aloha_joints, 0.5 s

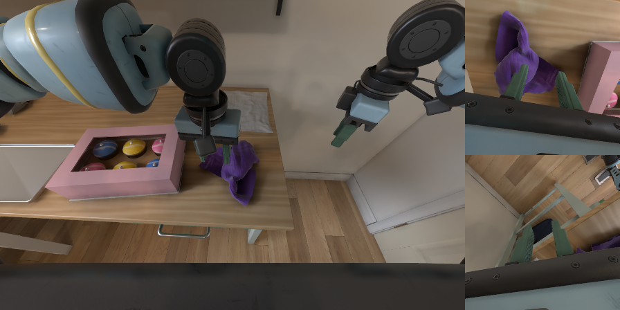R joints 132 54 -89 111 101 -97 -3, 476 -263 125, 1 1 -100, -87 50 -1, 30. L joints 134 22 -91 110 104 -89 80, 423 41 112, 0 -1 -100, 14 99 -1, 44. Torso joints 366. Base. Head 0 52. Camera 204 0 400, 62 0 -79, 0 -100 0
[2.343, 0.384, -1.590, 1.916, 1.815, -1.555, 1.393, 0.40, 2.312, 0.950, -1.548, 1.936, 1.755, -1.695, -0.046, 0.27, 0.366, 0.000, 0.000, 0.000, 0.000, 0.908]

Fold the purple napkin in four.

[2.317, 0.452, -1.549, 1.896, 1.806, -1.610, 0.981, 0.40, 2.311, 0.949, -1.549, 1.936, 1.755, -1.695, -0.046, 0.27, 0.366, 0.000, 0.000, 0.000, -0.001, 0.908]
